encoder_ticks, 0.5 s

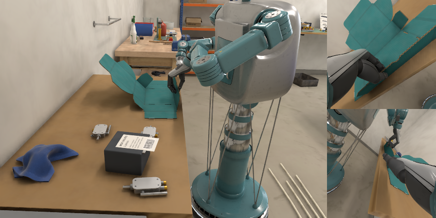R joints -45 41 37 114 106 -72 -86, 224 -377 861, 11 22 -97, 42 87 25, 30, tips 55 104 74, 27 144 97, 4 154 101. L joints 67 10 -93 119 27 -99 92, 345 -43 905, -6 1 -100, -98 20 6, 0, tips 16 -39 123, 21 -52 125, 5 -52 124. Torso joints 334. Base. Camera 700 1126 1331, -22 -89 -40, -97 23 2
1540,2517,2474,3343,3253,1232,1069,30,55,104,74,27,144,97,4,154,101,2814,2159,989,3406,2360,917,3096,0,16,-39,123,21,-52,125,5,-52,124,334,0,0,2048

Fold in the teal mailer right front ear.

1627,2527,2369,3334,3232,1274,1097,30,55,104,74,27,144,97,4,154,101,2812,2158,988,3381,2358,938,3085,0,19,-66,110,19,-31,115,5,-45,120,333,0,0,2048
